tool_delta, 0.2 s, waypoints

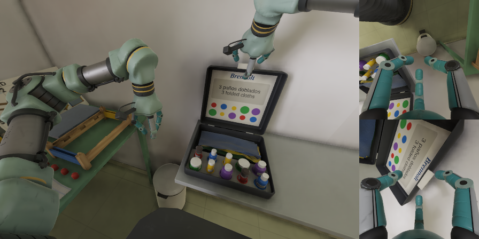R 249 136 523, 21 77 61, 25 -64 72, 75, tips 0 -47 146, 40 23 147, -38 22 146. L -101 320 366, 1 100 0, -99 1 10, 27, tips 0 21 146, 19 -11 146, -18 -10 146. Base. Head 20 36. Camera 479, 0 59 81, 100 0 0

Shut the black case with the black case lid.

R500500515500500500508t500497500i504502500m495503500 L500500500500500500499t500500500i500500500m500500500 B500500500
